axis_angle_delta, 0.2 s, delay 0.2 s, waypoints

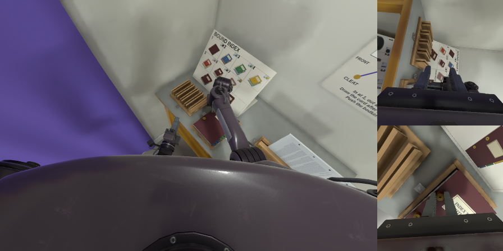R 550 -112 57, 0 0 -100, 7 -100 0, 17. L 430 87 113, 98 -21 -5, 5 -1 100, 40. Base. Camera 114 5 763, 42 3 -91, 8 -100 0

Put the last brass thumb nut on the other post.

right position: 0.0 0.0 0.0; rotation: 0.00 0.01 -1.00 3.0; gripper: 2.5
left position: 0.0 0.0 -0.1; rotation: -0.15 0.98 0.09 0.4
base: 0.0 0.0 0.0
